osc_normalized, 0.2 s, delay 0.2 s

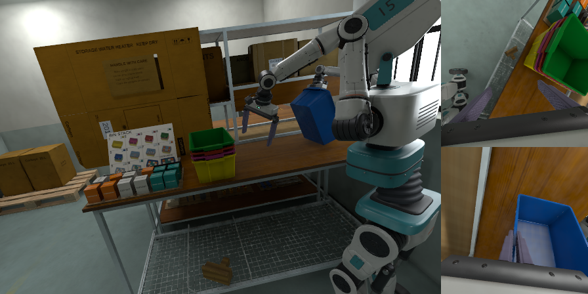R 604 -312 1117, 4 37 -93, -98 17 3, 9. L 407 340 1139, 34 0 -94, 92 23 33, 128. Base. Camera -298 926 1430, 82 -46 -33, -52 -84 -14

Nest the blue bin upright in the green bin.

[-0.029, 0.164, 0.031, -0.251, 0.024, 0.239, 1.00, 0.000, 0.000, 0.000, 0.000, 0.000, 0.000, -1.00, 0.000, 0.000, 0.000]
